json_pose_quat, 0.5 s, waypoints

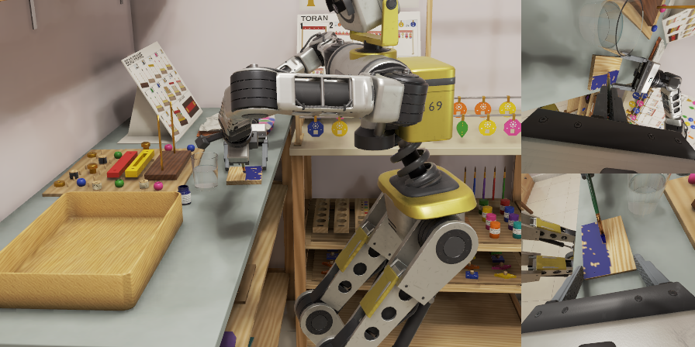R 300 -301 17, 13 73 -67, 98 -18 0, 89. L 325 -156 89, -14 -77 -63, -11 -62 78, 5. Base. Camera 506 1539 591, -13 -94 -31, -99 14 -4
{"right": {"position": [0.300, -0.301, 0.017], "rotation": [0.259, -0.701, -0.586, -0.311], "gripper": 0.089}, "left": {"position": [0.325, -0.156, 0.089], "rotation": [0.429, 0.899, -0.080, -0.037], "gripper": 0.005}, "base": [0.000, 0.000, 0.000]}

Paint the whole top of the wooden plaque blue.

{"right": {"position": [0.300, -0.301, 0.018], "gripper": 0.079}, "left": {"position": [0.330, -0.131, 0.087], "rotation": [0.419, 0.904, -0.079, -0.040], "gripper": 0.000}}
